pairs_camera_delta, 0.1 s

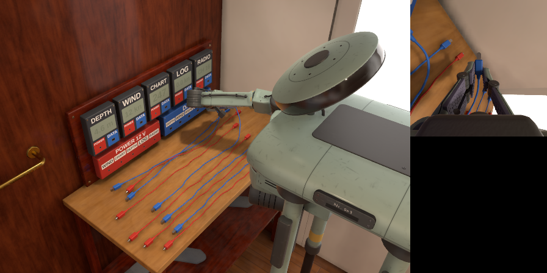R 118 -151 1707, 64 -1 77, 62 -58 -53, 14. Base. Camera 1832, 0 -80 -61

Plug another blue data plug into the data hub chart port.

position x=-28 y=+6 z=-2 rotation rx=+1.5 ry=+0.5 rz=-14.7 grip=-14 | base forward=+0 left=+0 turn_left=+0.0
